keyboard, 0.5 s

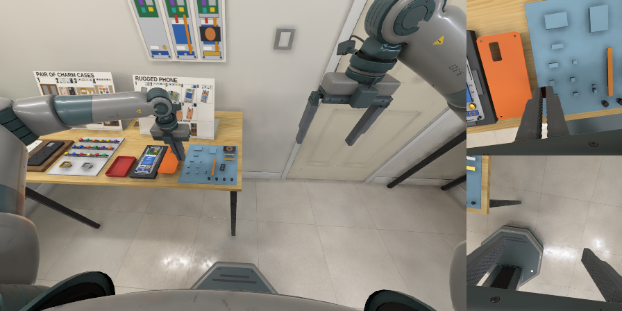R 255 293 320, 0 100 0, 100 0 -5, 128. L -224 509 438, 1 100 0, 100 -1 -5, 7. Base. Camera 1381, 0 75 66, 100 0 0

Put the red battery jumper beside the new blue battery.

L> a107 f2 w35 x1
